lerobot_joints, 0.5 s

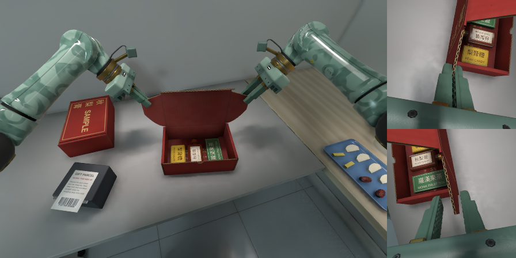R joints 82 31 -61 59 137 -108 -34, 600 -177 205, -6 59 -81, 100 8 -2, 26. L joints 72 33 -49 76 124 -105 -18, 578 152 200, 3 -59 -81, -100 -6 1, 2. Torso joints 333. Base. Head 0 48. Camera 147 0 547, 67 0 -74, 0 -100 0
{"right_j1.pos": 81.6, "right_j2.pos": 31.3, "right_j3.pos": -60.7, "right_j4.pos": 59.1, "right_j5.pos": 136.7, "right_j6.pos": -108.2, "right_j7.pos": -34.3, "right_grip.pos": 23, "left_j1.pos": 71.6, "left_j2.pos": 33.1, "left_j3.pos": -49.1, "left_j4.pos": 76.0, "left_j5.pos": 124.3, "left_j6.pos": -105.3, "left_j7.pos": -18.3, "left_grip.pos": 2, "t1.pos": 333.0, "forward.pos": 0.0, "left.pos": 0.0, "turn_left.pos": 0.0, "pan.pos": 0.0, "tilt.pos": 47.9}

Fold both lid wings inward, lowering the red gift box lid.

{"right_j1.pos": 81.2, "right_j2.pos": 30.5, "right_j3.pos": -60.7, "right_j4.pos": 58.2, "right_j5.pos": 136.3, "right_j6.pos": -108.0, "right_j7.pos": -35.2, "right_grip.pos": 0, "left_j1.pos": 71.6, "left_j2.pos": 33.1, "left_j3.pos": -49.2, "left_j4.pos": 76.0, "left_j5.pos": 124.4, "left_j6.pos": -105.4, "left_j7.pos": -18.2, "left_grip.pos": 0, "t1.pos": 333.1, "forward.pos": 0.0, "left.pos": 0.0, "turn_left.pos": 0.0, "pan.pos": 0.0, "tilt.pos": 47.9}
